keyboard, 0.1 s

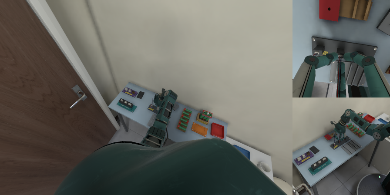R 103 762 435, 0 100 0, 65 0 -76, 16, tips 0 -18 152, 13 8 152, -14 8 152. Base. Head -35 55. Camera 824, 0 82 57, 100 0 0

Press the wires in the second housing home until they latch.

> r1
